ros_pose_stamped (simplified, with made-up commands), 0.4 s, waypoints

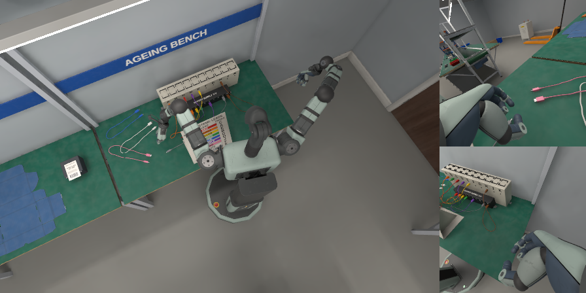R 447 -427 1153, -56 43 -71, 82 18 -55, 10, tips 15 24 91, 14 56 92, 5 36 62, -8 34 55. L 361 495 936, 9 44 -89, 100 -7 7, 9, tips 14 -24 90, 14 -55 92, 5 -36 62, -9 -34 55. Base. Camera -251 247 2523, 29 -8 -95, -21 -98 2
right_pose: {position: {x: 0.4467, y: -0.4271, z: 1.1533}, orientation: {x: -0.638, y: -0.668, z: 0.044, w: 0.381}}
right_gripper: {position: 0.0097}
right_thumb: {thumb_x: 0.0147, thumb_y: 0.0237, thumb_z: 0.0907}
right_index: {index_x: 0.0143, index_y: 0.0556, index_z: 0.0921}
right_middle: {middle_x: 0.0053, middle_y: 0.0364, middle_z: 0.0622}
right_ring: {ring_x: -0.0082, ring_y: 0.0339, ring_z: 0.0554}
left_pose: {position: {x: 0.3607, y: 0.4953, z: 0.9364}, orientation: {x: -0.707, y: -0.669, z: -0.189, w: 0.133}}
left_gripper: {position: 0.0094}
left_thumb: {thumb_x: 0.0145, thumb_y: -0.0238, thumb_z: 0.0904}
left_index: {index_x: 0.0144, index_y: -0.0555, index_z: 0.0916}
left_middle: {middle_x: 0.0050, middle_y: -0.0362, middle_z: 0.0619}
left_ring: {ring_x: -0.0086, ring_y: -0.0339, ring_z: 0.0553}
base: {forward: 0.0000, left: 0.0000, turn_left: 0.000}

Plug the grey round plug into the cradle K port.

right_pose: {position: {x: 0.4464, y: -0.4271, z: 1.1534}, orientation: {x: -0.638, y: -0.668, z: 0.045, w: 0.380}}
right_gripper: {position: 0.0095}
right_index: {index_x: 0.0142, index_y: 0.0553, index_z: 0.0921}
right_middle: {middle_x: 0.0050, middle_y: 0.0362, middle_z: 0.0619}
right_ring: {ring_x: -0.0082, ring_y: 0.0340, ring_z: 0.0551}
left_pose: {position: {x: 0.3111, y: 0.4233, z: 0.8337}, orientation: {x: -0.562, y: -0.796, z: -0.125, w: 0.185}}
left_gripper: {position: 0.0093}
left_thumb: {thumb_x: 0.0145, thumb_y: -0.0239, thumb_z: 0.0904}
left_index: {index_x: 0.0143, index_y: -0.0551, index_z: 0.0915}
left_middle: {middle_x: 0.0049, middle_y: -0.0363, middle_z: 0.0621}
left_ring: {ring_x: -0.0086, ring_y: -0.0339, ring_z: 0.0554}
base: {forward: -0.0001, left: -0.0002, turn_left: 0.000}
